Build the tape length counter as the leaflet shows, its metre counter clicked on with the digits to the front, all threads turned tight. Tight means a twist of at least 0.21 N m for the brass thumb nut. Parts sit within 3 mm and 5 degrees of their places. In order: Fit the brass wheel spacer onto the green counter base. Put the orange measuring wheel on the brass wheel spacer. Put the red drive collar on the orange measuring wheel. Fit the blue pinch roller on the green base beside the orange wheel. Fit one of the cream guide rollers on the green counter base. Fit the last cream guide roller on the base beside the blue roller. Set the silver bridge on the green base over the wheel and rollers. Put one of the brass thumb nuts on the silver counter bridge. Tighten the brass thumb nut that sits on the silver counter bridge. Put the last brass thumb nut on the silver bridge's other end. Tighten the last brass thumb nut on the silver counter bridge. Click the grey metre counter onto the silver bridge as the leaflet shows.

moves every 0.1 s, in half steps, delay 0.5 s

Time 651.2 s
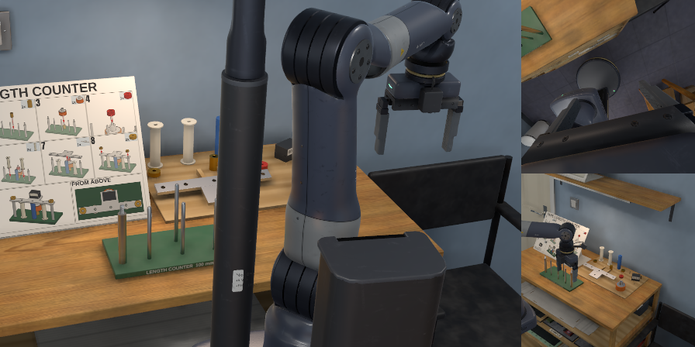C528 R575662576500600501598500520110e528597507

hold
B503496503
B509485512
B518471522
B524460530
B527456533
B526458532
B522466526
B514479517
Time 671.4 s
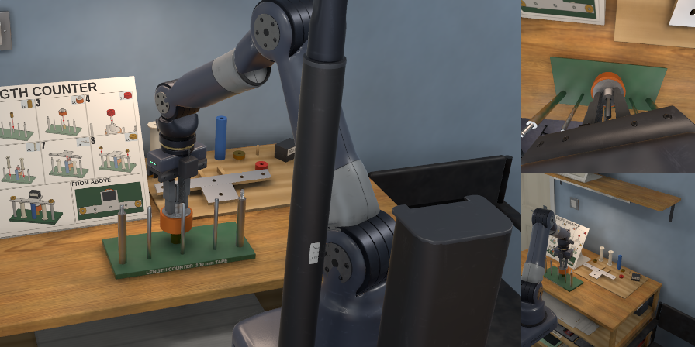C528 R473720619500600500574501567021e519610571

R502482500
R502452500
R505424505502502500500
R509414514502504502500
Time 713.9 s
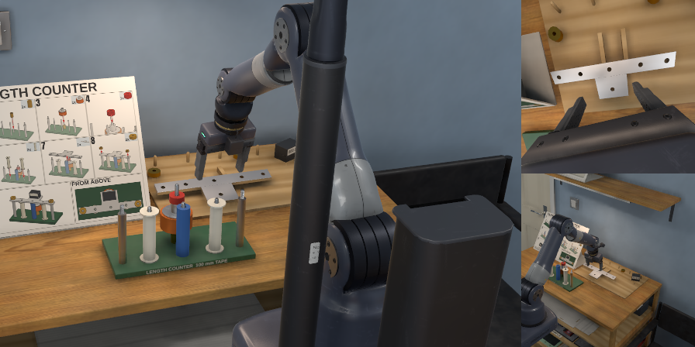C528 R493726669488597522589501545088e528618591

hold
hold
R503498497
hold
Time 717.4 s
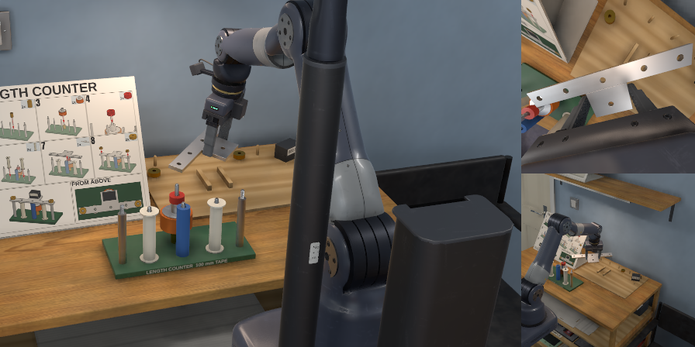C528 R490706662485599506530498595071e530615587

R489490448501438496500
R487490448501436496500
R487490448503436497500
R486488450502438498500
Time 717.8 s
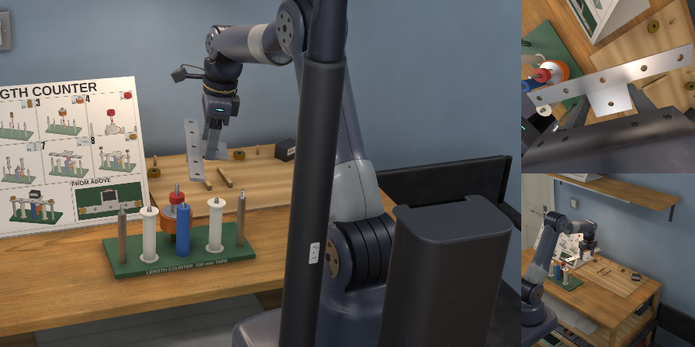C528 R486703652487599500483498599071e529612582

R488488450502438498500
R488490450504438499500
R486490450504438499500
R486490450504436499500
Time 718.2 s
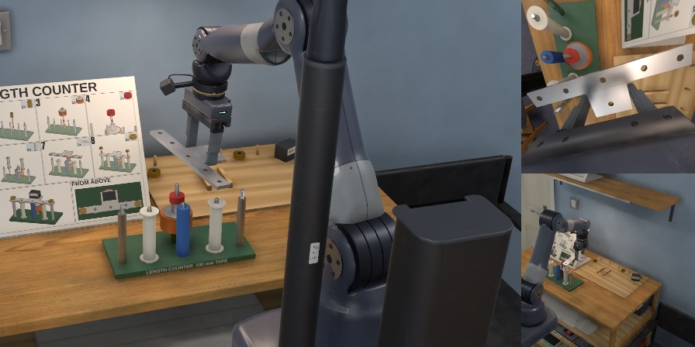C528 R483702641492600496439499580071e527609577

R488492452503438497500
R487496454502438498500
R488502459502440498500
R493512468504446501500
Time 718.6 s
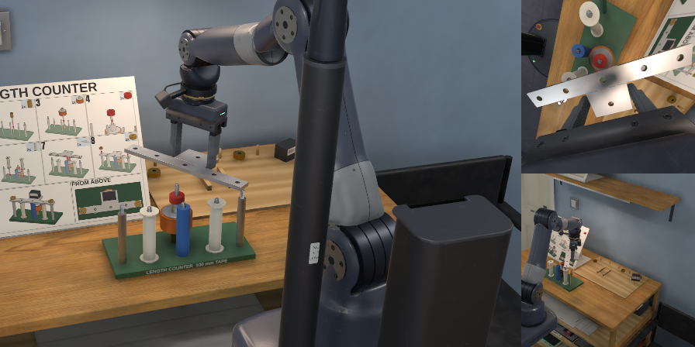C528 R480700630496600496410498544071e527606570

R496520479502458500500
R498514489502476500500
R500504498500492500500
hold
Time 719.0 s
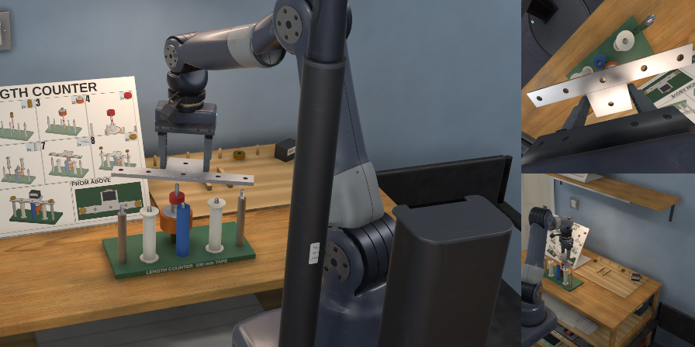C528 R477699620500600498400499497071e527604564

hold
R502502498
R502508498502502500500
R502514498
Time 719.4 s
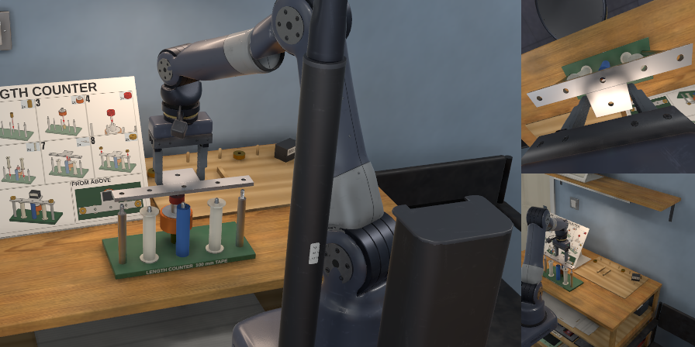C528 R475703615500600500406500467071e527604562

R502518498
R502522498
R502524498
R502518498
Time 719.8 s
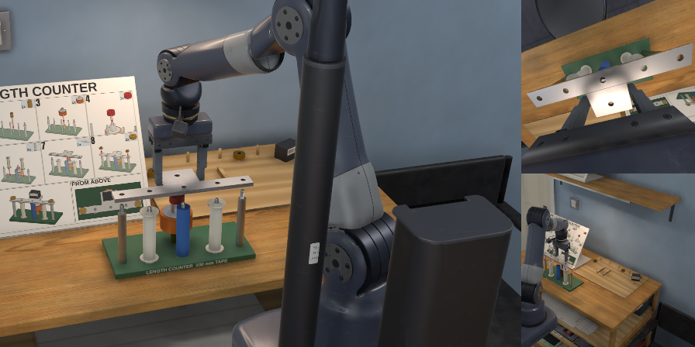C528 R475703615500600500406500466071e527604562

R502512498
hold
R502500500
hold
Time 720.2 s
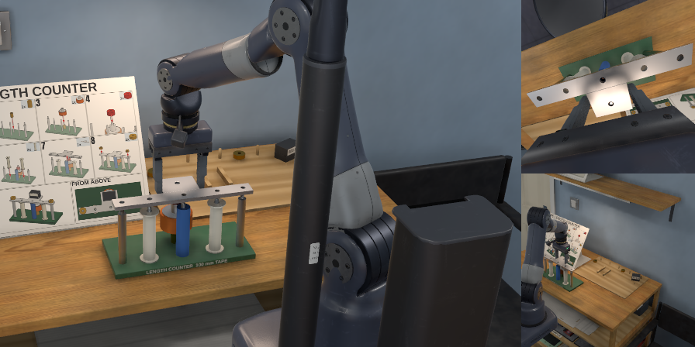C528 R475707615500600501406500467071e525604563

hold
R502500498502500500511
hold
hold
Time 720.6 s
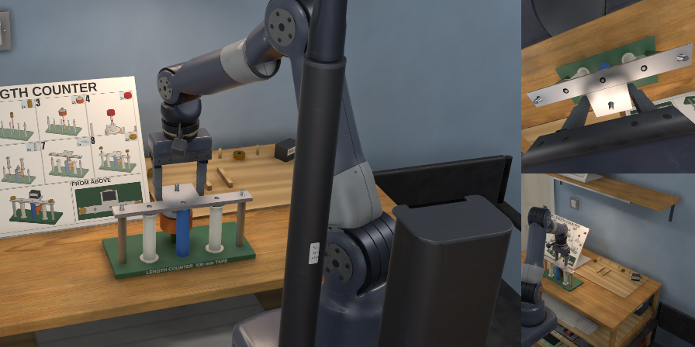C528 R475711615500600501406500467071e524605564

hold
R502482500500504500500
R502454502498514500500
R496448518494530501463
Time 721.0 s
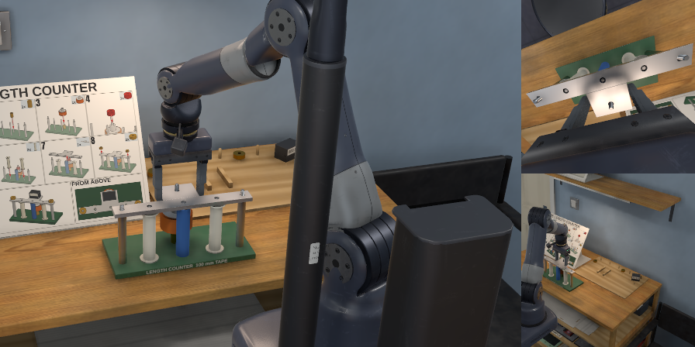C528 R475711615500600501406500467074e524605564

R491470541491548502500
R487498561489560502500
R483512568489564502500
R480518571491564504500
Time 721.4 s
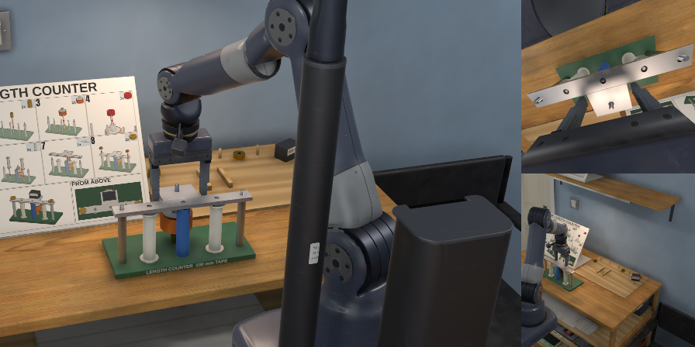C528 R475710615500600501405500468082e525605564

R482520574491564504500
R482522574491564504500
R480522575492564507500
R480522575492564507500
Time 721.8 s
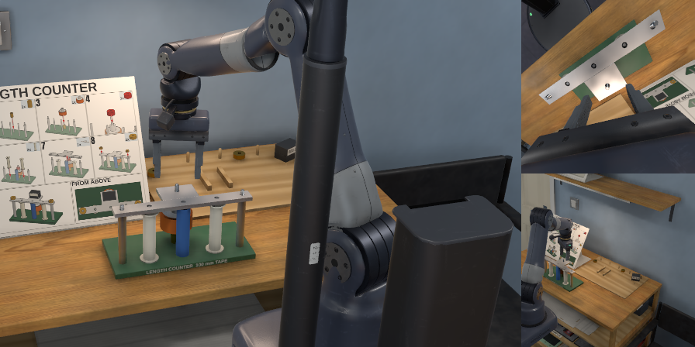C528 R473703623498600496400498500061e524607569

R482522576492562507500
R479522577494564509500
R480520575496564509500
R480520575498564510500
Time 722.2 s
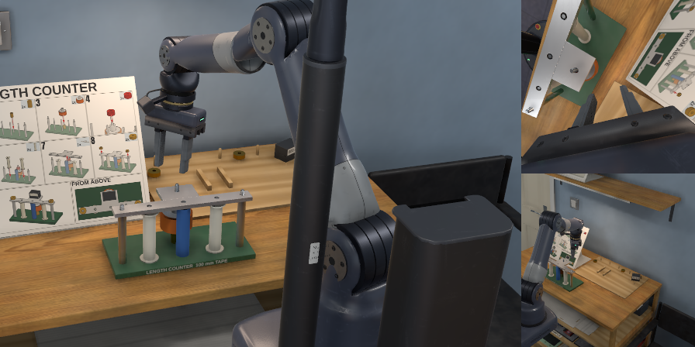C528 R469707639492599490411498546045e519616582

R481522578498564510500
R481522578497564512500
R481524578499564512500
R482530574500564510500
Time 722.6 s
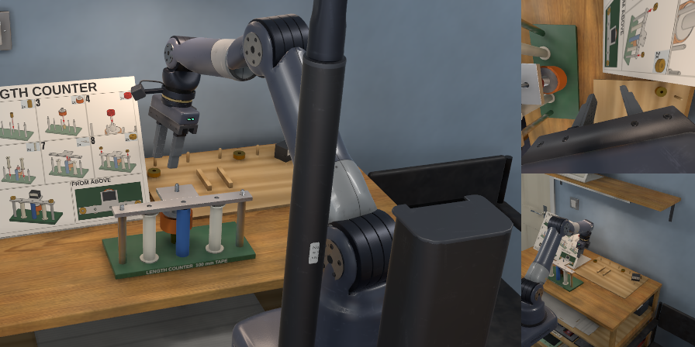C528 R464712656482598490443498582045e516626594

R483538568500562510500
R487548559502558511500
R493554541502550509500
R497544522503534507500
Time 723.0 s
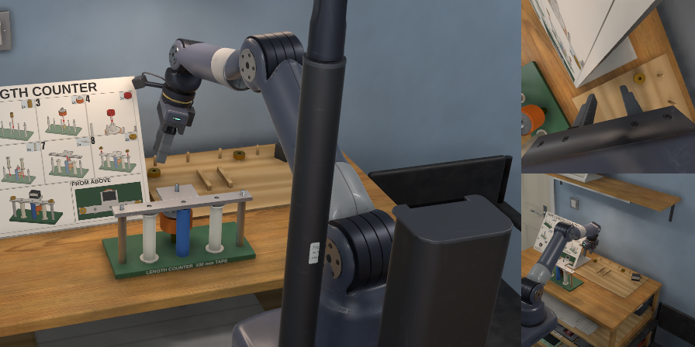C528 R459717673472596498487498599045e515637603

R498522508
hold
R502496498500500500500
R502498498
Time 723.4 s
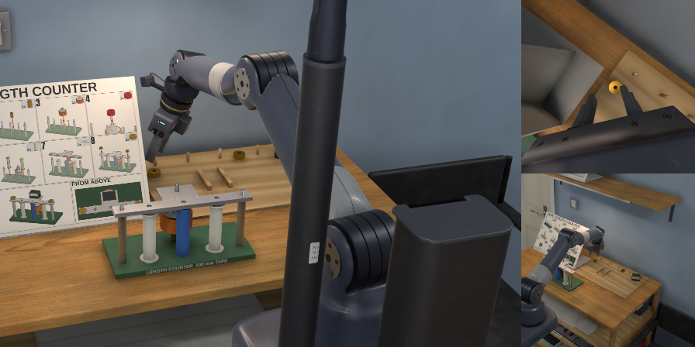C528 R456726688467594512533499594045e513648609

hold
R502504498
R502514498500498500500
R503524497
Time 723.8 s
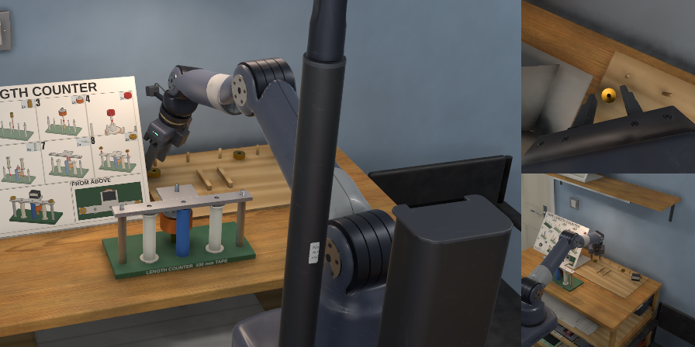C528 R455732691467593518547500588045e512650610

R501524496500498500500
R501516496
hold
R502500498
R502498498500500500460
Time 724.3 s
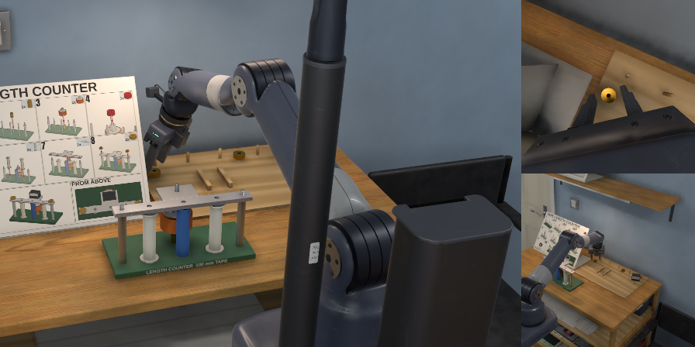C528 R455734691467593518547500588045e512651610

R502498498500500500460
R502498498500500500460
R502498498500500500467
hold
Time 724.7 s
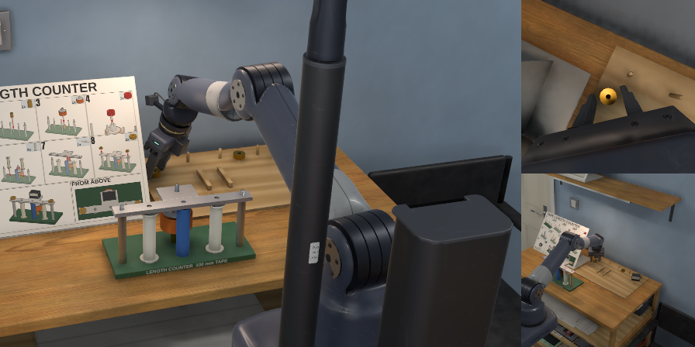C528 R455738691467593517546500589045e512653611

hold
hold
hold
R502468498
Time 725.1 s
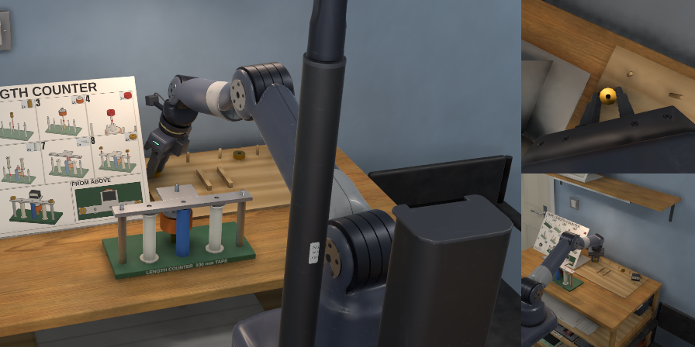C528 R455738691467593517546500589029e512653611

R502436498
R503410497
R504404493500502500500
R505398487
R507402475
R510412453500502500500
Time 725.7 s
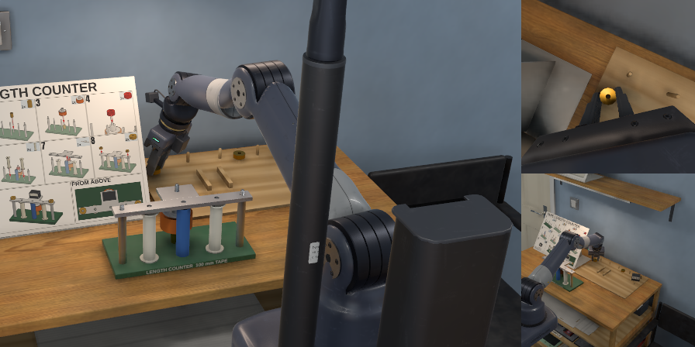C528 R455734691467593517546500589028e512652610

R513430429
R515452411500502500500
R517470403500502500500
R518484399
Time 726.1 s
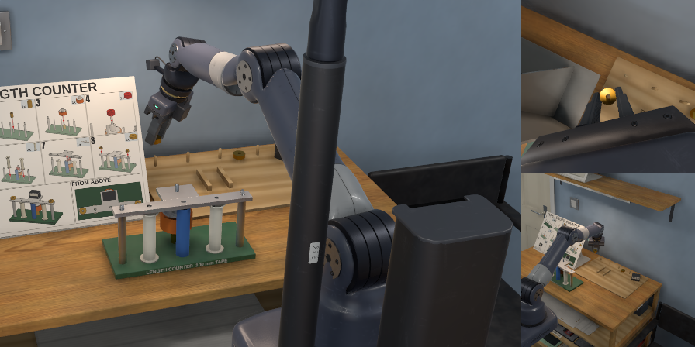C528 R456713689467593518547500588028e514642606

R518492397498502500500
R516498397
R514502399500502500500
R508502397500502500500
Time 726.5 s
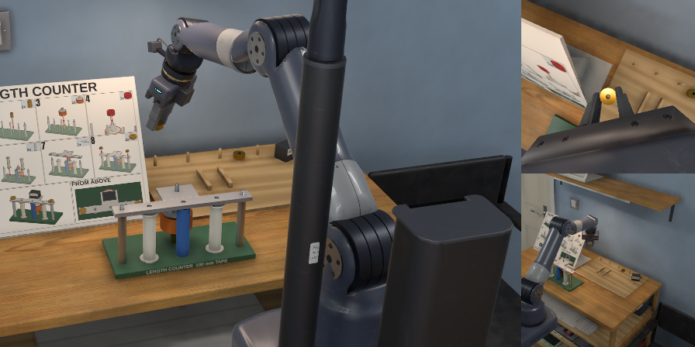C528 R458700673467593519548500588028e518625594

R502502396500502500500
R494502396500502500500
R487502399498504500500
R480502402
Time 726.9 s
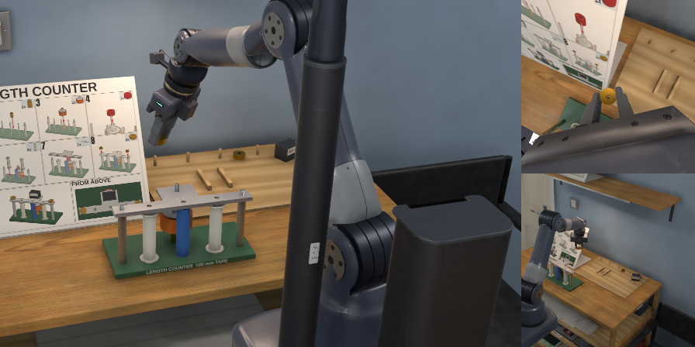C528 R461699651467593519550500587028e523612578

R474504400500502500500
R467504405500502500500
R464502410500504500500
R469502428
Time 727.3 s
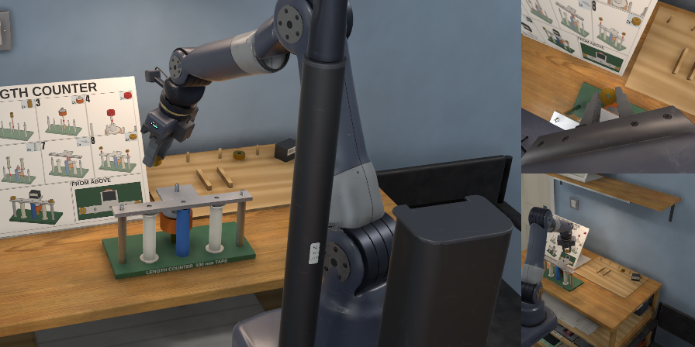C528 R460700629468593520551499586028e527604564

R479502446
R490500471
hold
hold
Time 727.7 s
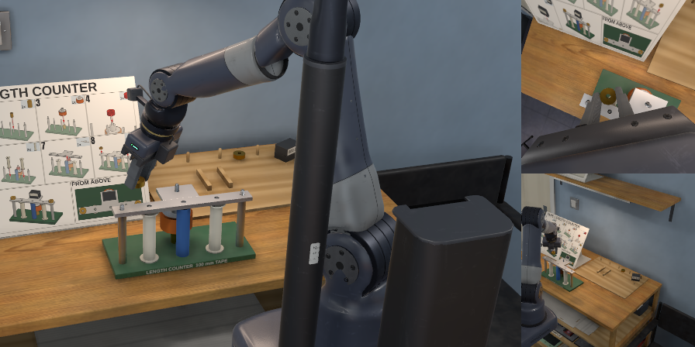C528 R454701608469593521553499585028e529601554

hold
hold
hold
R502500502
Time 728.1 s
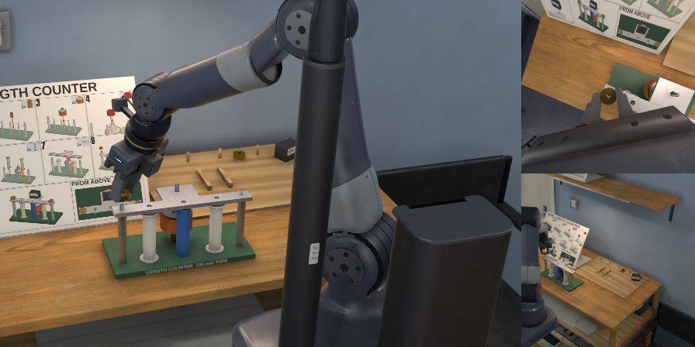C528 R449702598469593521554499584028e528601550

hold
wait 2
R502504498
R502512498
R500516498
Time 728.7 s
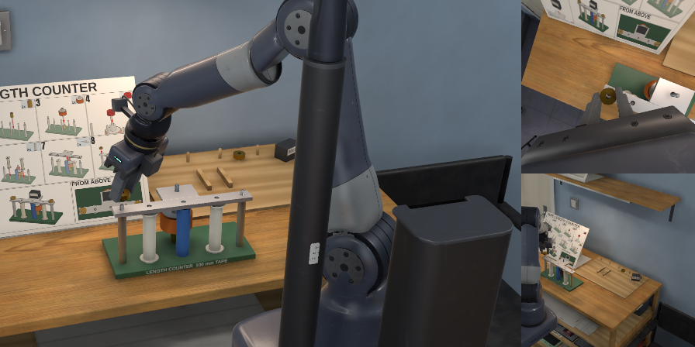C528 R449702599469593521554499584028e528601551

R502514500
R502512500
R502510500
hold
hold
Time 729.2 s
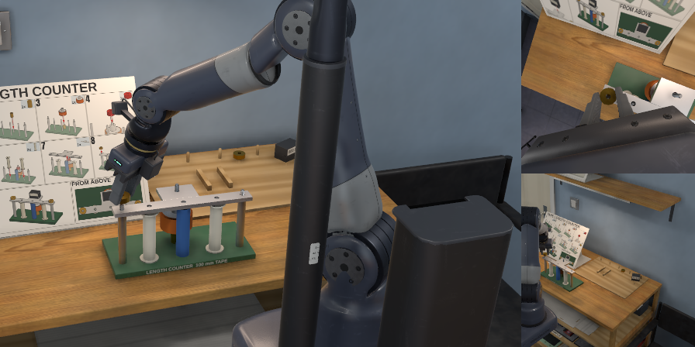C528 R449704599469593521554499584028e527601551

R502502500500500500513
hold
R502500500
hold
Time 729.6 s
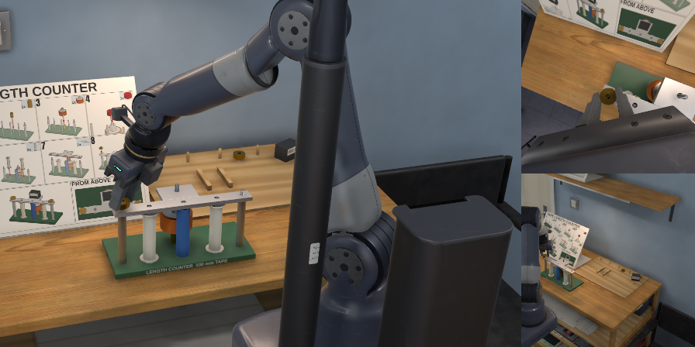C528 R449706598469593520554500584028e526602552

R502498498500496498500
R502498498494468489500
R502496498489436477500
R502498500488420471500
R504500499493416468500
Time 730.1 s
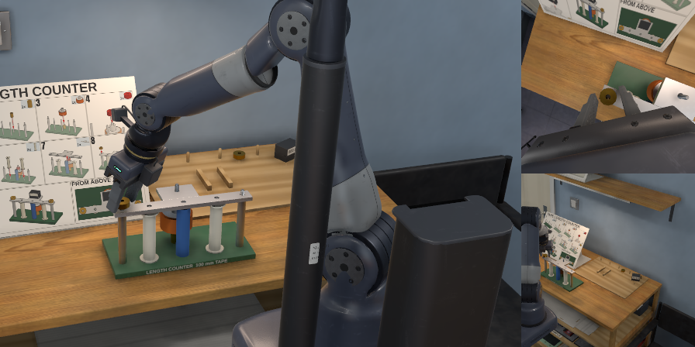C528 R449707599469593520554500584041e525602552

R506502499501416467500
R506502499505414468500
R504500499507412479500
R502500500504410493500
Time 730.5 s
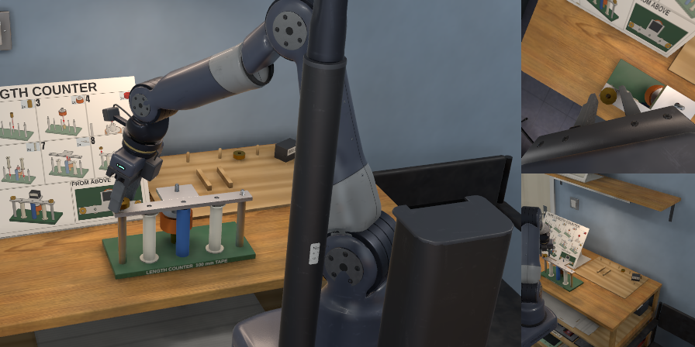C528 R449706598474596510533499594041e523603555

R504498501500412500500
R502498498500412502500
R502498498500412502500
R502498498500410500500
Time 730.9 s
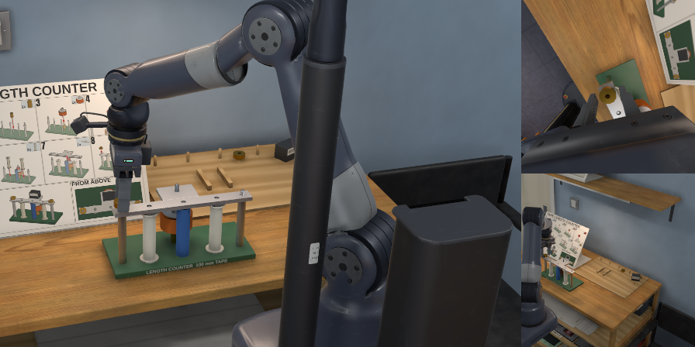C528 R450707598496600499471500596041e515607560

R502498500500410500500
R502500500500410502500
R502500500500410502500
R502498500500414502500
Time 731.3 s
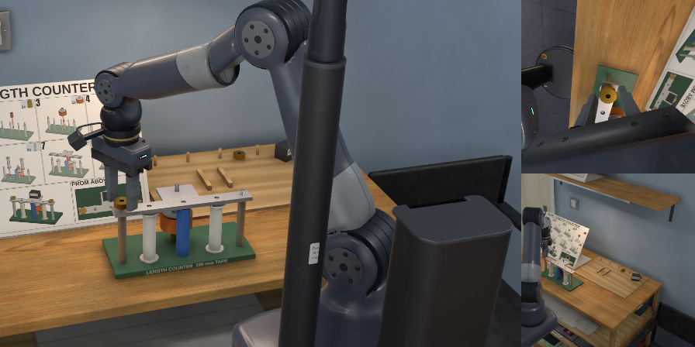C528 R450707598500600499418500558041e513608560

R502498498500444502500
R504498499500480500500
hold
R502498500
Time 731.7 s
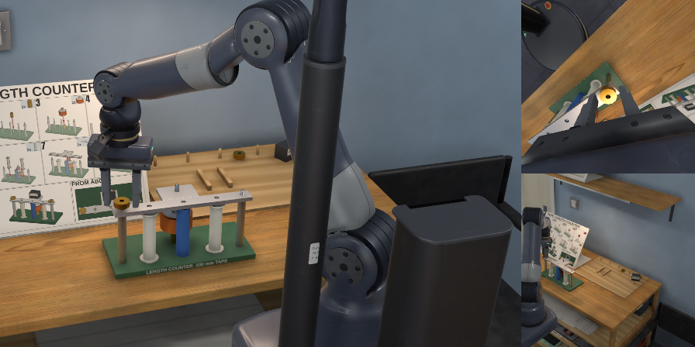C528 R450707598500600499400500494041e513608560

hold
R502502500502500500500
R500504500502500500460
hold
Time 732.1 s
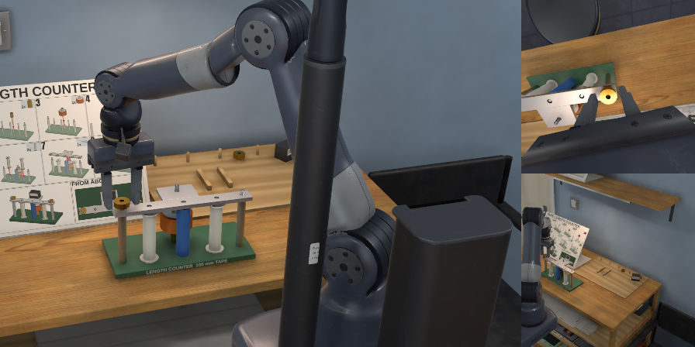C528 R450707598500600499411499454041e513608560

hold
hold
R502498498500504502500
R502498498500538502500
R502498498500580500500
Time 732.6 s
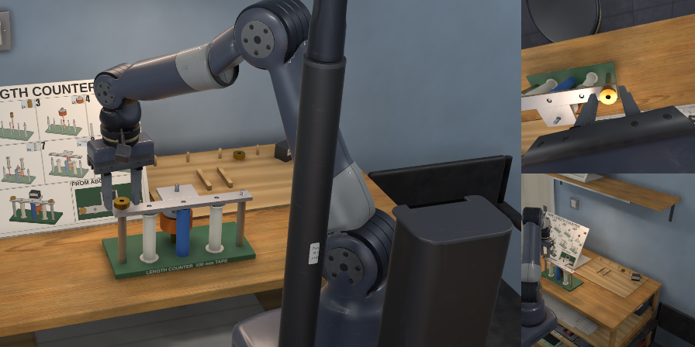C528 R450707598500600500411500454038e513608560

R502498498500602500500
R502498498502606500500
R502498498502606500500
R500498498500606500500
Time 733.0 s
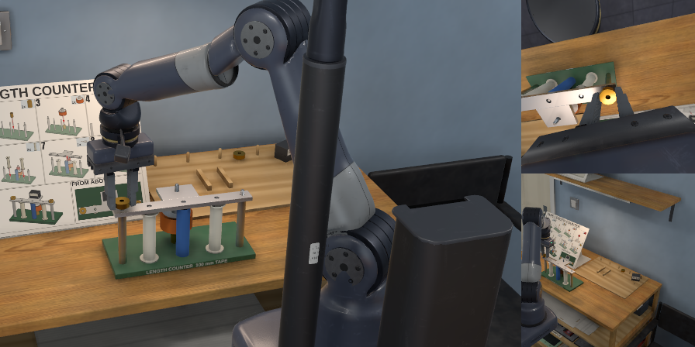C528 R449707598500600500411500455028e513608560

R500498500500606500500
R500498500500606502500
R500498500500606502500
R500498500500606500500
